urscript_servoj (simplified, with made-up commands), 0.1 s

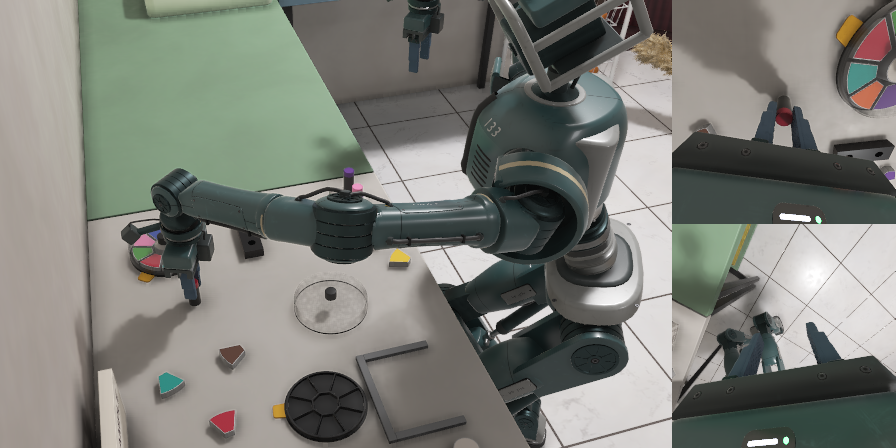R joints 139 83 -110 124 -68 111 -125, 305 -358 173, -1 0 -100, -20 -98 0, 60. L joints 107 36 -121 61 -67 79 -152, 590 321 39, 1 -1 -100, 16 -99 1, 20. Torso joints 255. Base. Camera 128 1138 938, 18 -74 -64, -97 -24 0
right: servoj([2.4315, 1.4513, -1.9210, 2.1568, -1.1914, 1.9396, -2.1811])
right: rq_move(115)
left: servoj([1.8658, 0.6355, -2.1126, 1.0595, -1.1759, 1.3734, -2.6603])
left: rq_move(208)
set_torso([0.255])
set_base([0.000, 0.000, 0.0000])

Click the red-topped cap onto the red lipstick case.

right: servoj([2.4318, 1.4522, -1.9208, 2.1572, -1.1915, 1.9399, -2.1813])
left: servoj([1.8773, 0.6357, -2.1090, 1.0587, -1.1743, 1.3875, -2.6604])
left: rq_move(228)
set_base([0.000, 0.000, -0.0001])
